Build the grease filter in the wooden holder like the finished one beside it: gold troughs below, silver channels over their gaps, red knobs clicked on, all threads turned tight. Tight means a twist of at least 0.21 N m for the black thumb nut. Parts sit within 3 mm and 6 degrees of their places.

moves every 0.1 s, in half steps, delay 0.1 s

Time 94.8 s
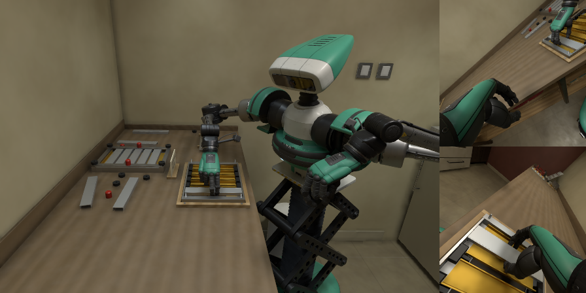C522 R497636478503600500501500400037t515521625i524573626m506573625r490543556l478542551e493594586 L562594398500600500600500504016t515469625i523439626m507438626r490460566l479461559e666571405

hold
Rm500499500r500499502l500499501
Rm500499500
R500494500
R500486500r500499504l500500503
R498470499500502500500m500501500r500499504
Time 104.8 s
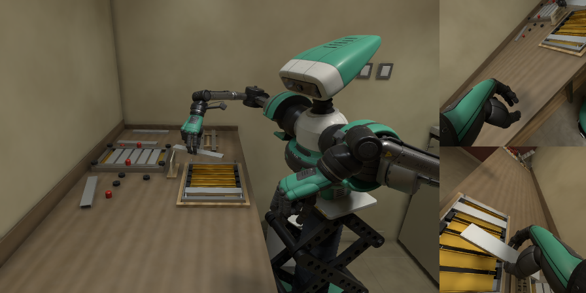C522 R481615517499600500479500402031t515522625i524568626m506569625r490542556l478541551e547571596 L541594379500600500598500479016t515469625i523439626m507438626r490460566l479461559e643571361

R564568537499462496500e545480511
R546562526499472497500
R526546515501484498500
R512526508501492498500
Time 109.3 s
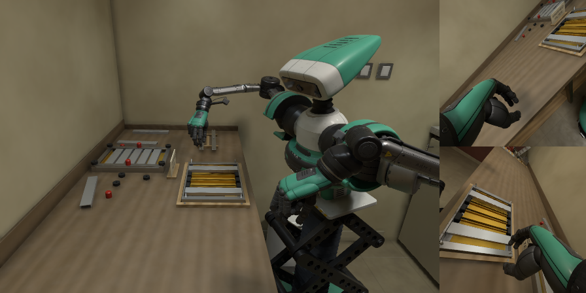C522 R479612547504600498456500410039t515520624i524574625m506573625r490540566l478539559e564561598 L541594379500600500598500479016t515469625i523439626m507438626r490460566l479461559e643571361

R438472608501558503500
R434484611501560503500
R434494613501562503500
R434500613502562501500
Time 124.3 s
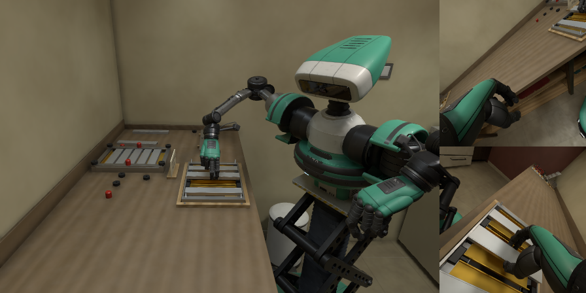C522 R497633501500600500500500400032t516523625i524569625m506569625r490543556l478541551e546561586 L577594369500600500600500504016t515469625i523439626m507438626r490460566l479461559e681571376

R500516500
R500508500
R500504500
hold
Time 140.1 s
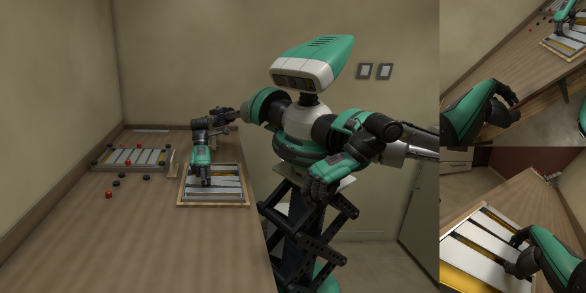C522 R489634489506600500502500400035t515522624i524572626m506573625r490542556l478542551e502600593 L562594397500600500600500504016t515469625i523439626m507438626r490460566l479461559e666571404

Ri500502500
R500496500t500496500
R500492500
R499480504
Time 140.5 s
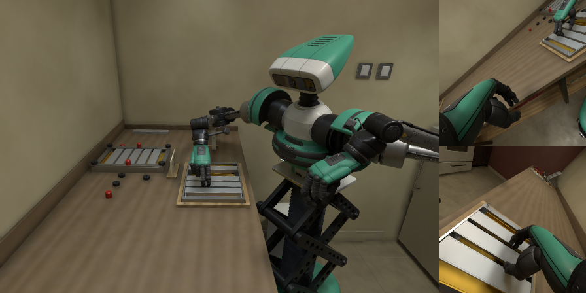C522 R489633489506600500502500400039t515520624i524574625m506573625r490542556l478542551e502600593 L562594397500600500600500504016t515469625i523439626m507438626r490460566l479461559e666571404

R496466511500504500500t500500501i500499500r500500503l500499503
R486452527501514498500t500501500i500499500r500499503
R475442548501528498500r500498507l501498506
R468446561499534497500t500501500
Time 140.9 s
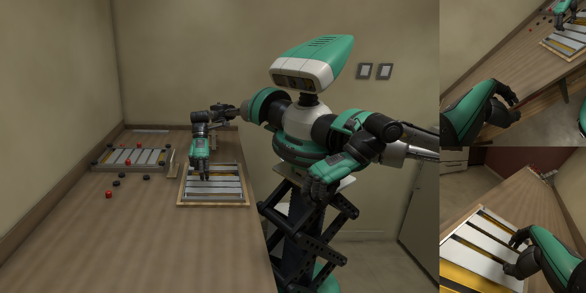C522 R486624494507600499492500400039t515520624i524573625m506573625r490541559l478540554e504591599 L562594397500600500600500504016t515469625i523438626m507438626r490460566l479461559e666571404

R473460559501532498500l500500503
R475470553501530498500r500500502l500500502
R474472550501530498500r500500502l500500502e564368522
R463468564501538498500
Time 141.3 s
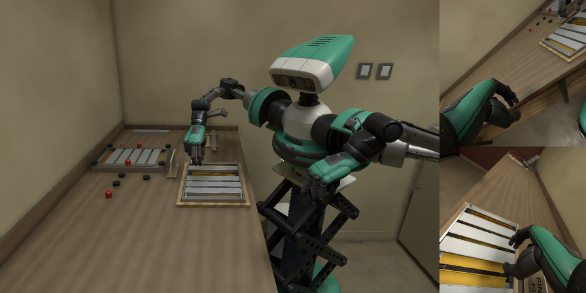C522 R480616507507600497467500406038t515520624i524573625m506573625r490540564l478539558e516560607 L562594397500600500600500504016t515469625i523439626m507438626r490460566l479461559e666571404

R453464587499550497500r500500502
R444464608499560497500l501500501
R441472615499564497500
R441484615499566497500
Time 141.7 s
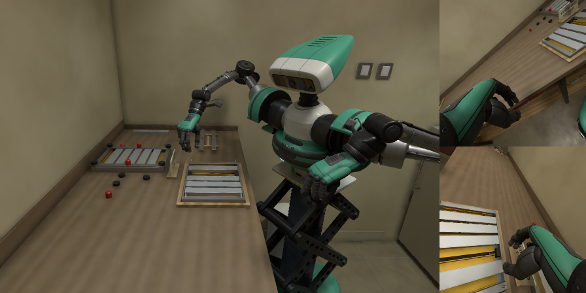C522 R470610526507599493435499424038t515520624i524573625m506573625r490540566l479539559e536544610 L562594397500600500600500504016t515469625i523439626m507438626r490460566l479461559e666571404

R439494616501566498500e565446482
R439498616501566498500e548450478
R439500616500566500500e531476490
R441500617498566499500e519498500
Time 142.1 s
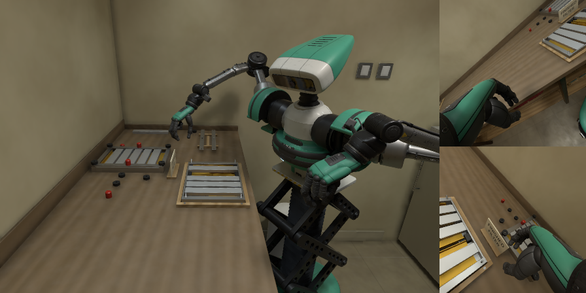C522 R458609550504599489407499462038t515520624i524573625m506573625r490540566l479539560e547536607 L562594397500600500600500504016t515469625i523439626m507438626r490460566l479461559e666571404

R440502619498568499500e506504502
R438502618498568499500e495504502
R439500616500568500500e484500499
R439502616500566500500e472490490
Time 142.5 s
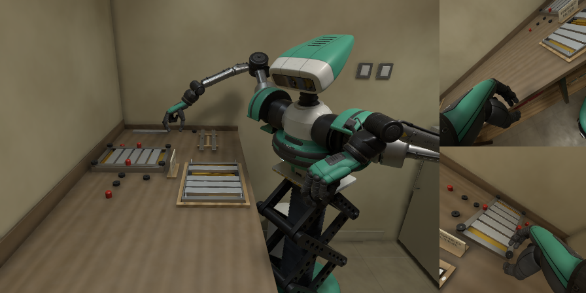C522 R446609574498599485400500510038t515520624i524573625m506573625r490540566l479539560e547537608 L562594397500600500600500504016t515469625i523439626m507438626r490460566l479461559e666571404

R439502614500566500500
R437502614498568499500
R437500614499568502500
R437504616499568502500
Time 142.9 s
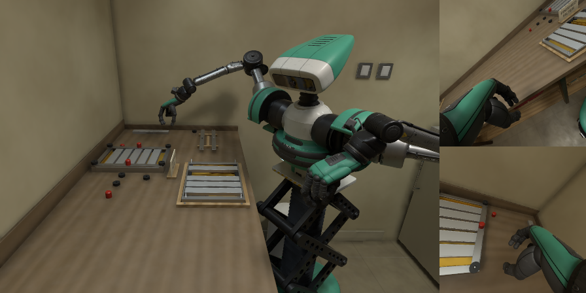C522 R433608599491599486416500555038t515520624i524573625m506573625r490540566l479539560e539535605 L562594397500600500600500504016t515469625i523439626m507438626r490460566l479461559e666571404

R439510614499566502500
R440522613499566502500
R439532610499566502500e413546489
R441540602499562502500e410554484
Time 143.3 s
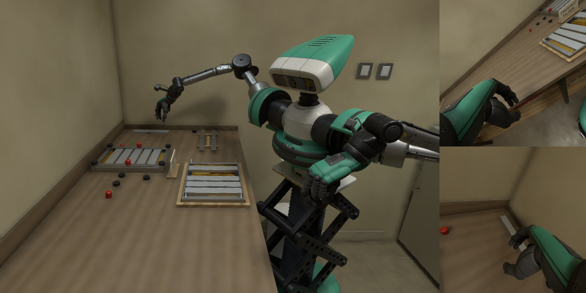C522 R419612625483598491455500589038t515520624i524573625m506573625r490540566l479539560e524542604 L562594397500600500600500504016t515469625i523439626m507438626r490460566l479461559e666571405

R447542594502556501500e414568485
R452542583502550501500e422582486
R469538565501540503500
R481534549499528502500
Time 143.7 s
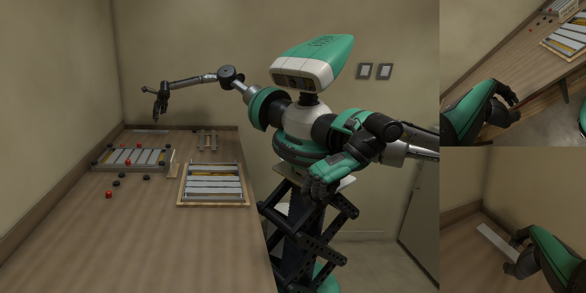C522 R411618639481598497483500598038t515520624i524573625m506573625r490540566l479539560e508556601 L562594397500600500600500504016t515469625i523439626m507438626r490460566l479461559e666571405

R485526537500522500500
R488526534500520500500
R489522526502514501500
R492518516502510501500
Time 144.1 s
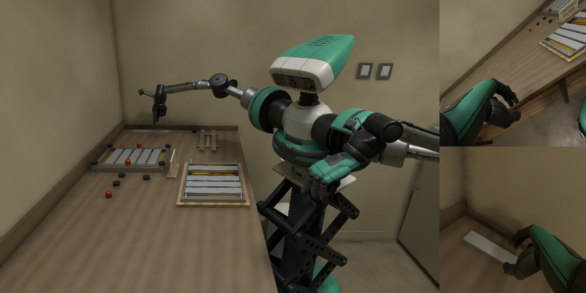C522 R409623646480598499496500600038t515520624i524573625m506573625r490540566l479539560e500563596 L562594397500600500600500504016t515469625i523439626m507438626r490460566l479461559e666571405

R497512509
hold
R499500502
hold
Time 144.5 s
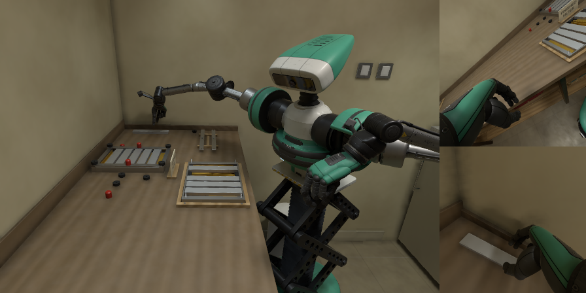C522 R408625647480598500498500600038t515520624i524573625m506573625r490540566l479539560e498564594 L562594397500600500600500504016t515469625i523438626m507438626r490460566l479461559e666571405

hold
hold
R500508500t500496500i500504500m500505500
R502520501
R501536503i500504500m500504500
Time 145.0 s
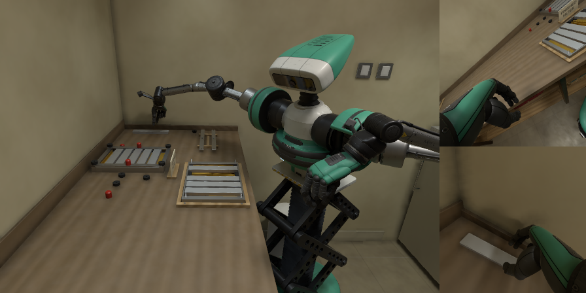C522 R408626647480598500498499600042t515519624i524575626m506576625r490540566l479539560e498565593 L562594397500600500600500504016t515469625i523439626m507438626r490460566l479461559e666571405

R503546503
R501548503
R502542501
R500526500
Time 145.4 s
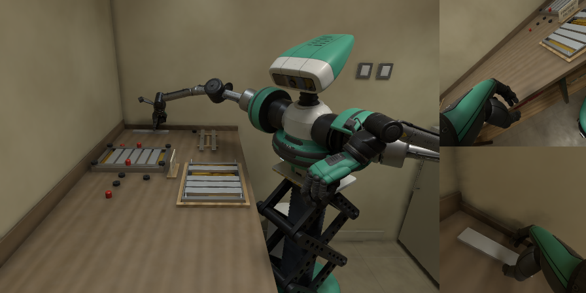C522 R408636648480598500498499600047t515516624i524578625m506578625r490540566l479539560e496569592 L562594397500600500600500504016t515469625i523439626m507438626r490460566l479461559e666571405

R500512500
R500504500
R500504500
hold
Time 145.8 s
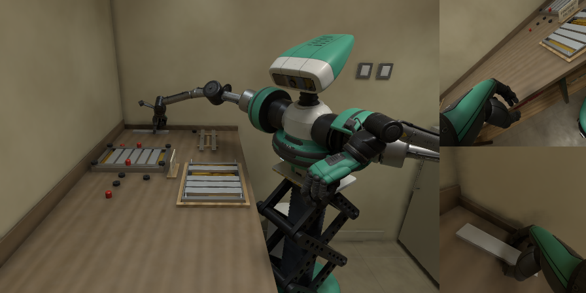C522 R408638648480598500498499600047t515516624i524578625m506578625r490540566l479539560e496570592 L562594397500600500600500504016t515469625i523439626m507438626r490460566l479461559e666571405

R500502500
hold
hold
R502498501t500506500i500495500m500495500
R502494501
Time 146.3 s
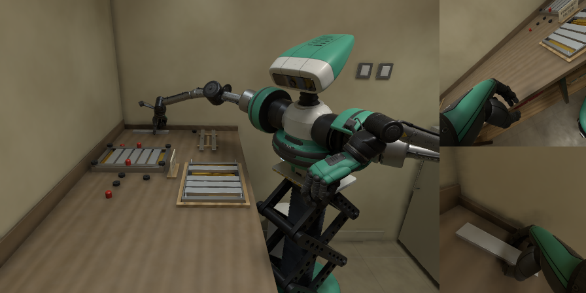C522 R408638648480598500498499600042t515519625i524576626m506576625r490540566l479539560e496570592 L562594397500600500600500504016t515469625i523439626m507438626r490460566l479461559e666571405

Rt500506500i500495500
Rt500505500i500495500m500495500
Rt500504500i500495500m500495500
Rt500501500i500499500
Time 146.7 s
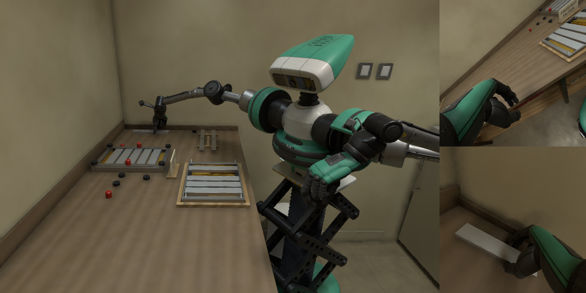C522 R408638648480598500498499600034t515523625i524571626m506571625r490540566l479539560e496569592 L562594397500600500600500504016t515469625i523439626m507438626r490460566l479461559e666571405

Rt500503499i500499499m500500499
Rt501508498i500497499m500499499r500500499l500500499
R498496499t501512497i499494499m500497499r500500497l500500497
R498490499t501512498m500495499
R500480500r500500497
